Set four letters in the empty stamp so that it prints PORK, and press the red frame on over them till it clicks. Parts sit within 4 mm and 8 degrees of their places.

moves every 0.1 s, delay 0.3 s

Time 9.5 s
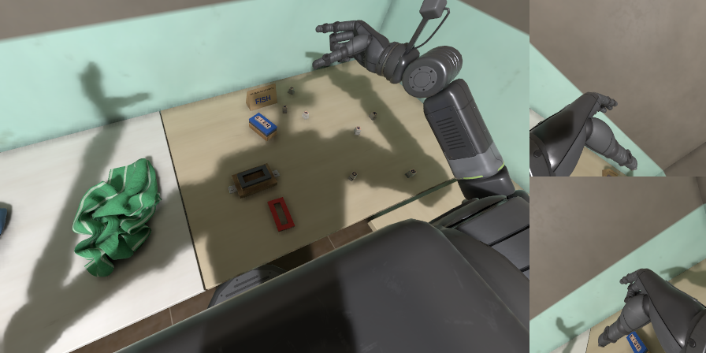C558 R531567378408534517514489598070t515489623i515604624m506544574r490540566l479539560e613591291 L401525300569492572572511432096t515512623i521394624m504394625r487393622l472396602e385599208 E477557

R496524517497499487500t500517503i500484503m500500498r500500498l500500499
R496520514498499489500t500503500i500498500m500501500r500500499l500500501
R497517512498499491500t500500499i500501499m500500501
R497516512498499491500t500502500i500499500m500500501l501500500
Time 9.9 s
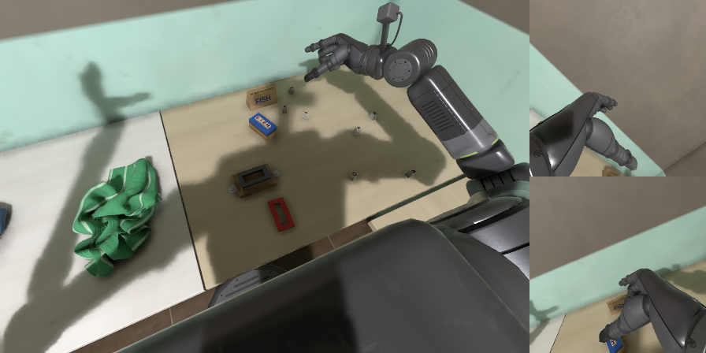C558 R530581387418555512509491599063t515494625i515600626m506543574r490540566l479539559e612585299 L401525300569492572572511432096t515512623i521394624m504394625r487393622l472396602e385599208 E477557

R497514511499499492500t500497499i500503499r500500501l501500500
R498513510499500492500t500502499i500498499
R498512509499500493500t500500499i500500499
R498512508499499493500t500503499i500497499
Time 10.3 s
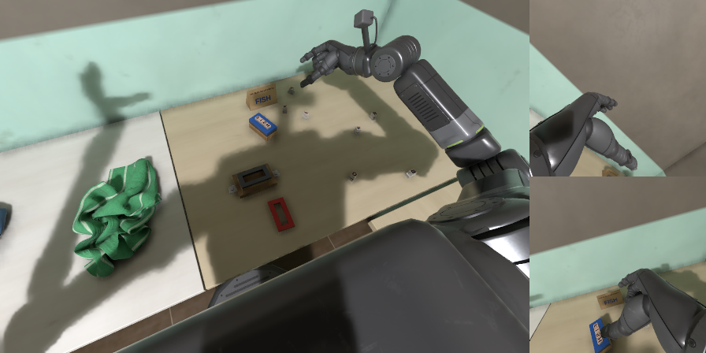C558 R529589392425566509506493600053t515500625i515594627m506544574r490540565l479539559e609585305 L401525300569492572572511432096t515512623i521394624m504394625r487393622l472396602e385599208 E477557

R498511508499499494500t500504499i500496499
R498511508499500494500t500505496i500495497
R498510507499500494500t500507495i500493496
R498511507499499493500t500514500i500486500m500500498r500501498l500500498
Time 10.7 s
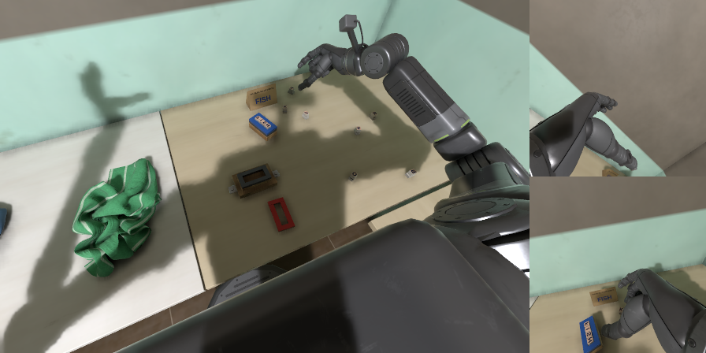C559 R529595396432573507504494600051t515502624i515592625m506543574r490540566l479539560e606586308 L401525300569492572572511432096t515512623i521394624m504394625r487393622l472396602e385599208 E477557

R498510508499499494500t500499500i500498495m500501500r499500500l499500500
R498510508499499494500t500500494i500500492m500500501
R498510508499500494500t500497493m500500501r500500501l500500501
R498511507499500494500t499502491i499499492
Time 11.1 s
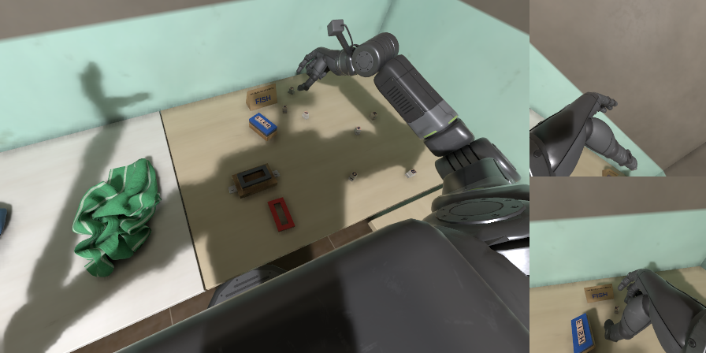C559 R528600399439579506503495600034t515513622i515580623m506544573r490540565l479539559e602586312 L401525300569492572572511432096t515512623i521394624m504394625r487393622l472396602e385599208 E477557

R498512508499499494500t500504492i500496493
R498513508499499494500t501505492i501496494
R498513509499499493500t501505495i501496497
R498516509499500493500t501504497i501496499
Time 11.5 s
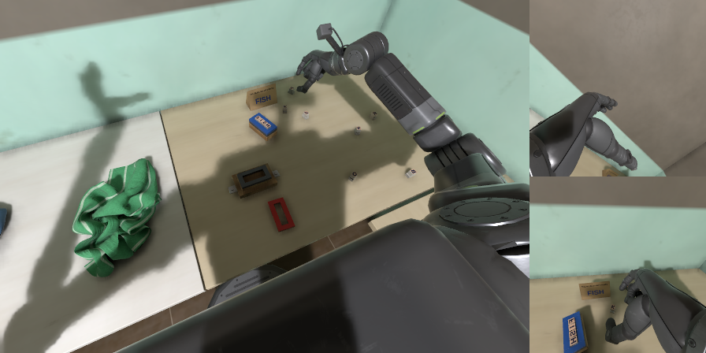C559 R528605402446584504502497600036t515512613i515581612m506544574r490540566l479539560e598587315 L401525300569492572572511432096t515512623i521394624m504394625r487393622l472396602e385599208 E477557

R497519510499499493500t500505499i500495500
R498523510499499493500t500505500i500495500
R498527511499499494500i500496500
R498528510499500495500
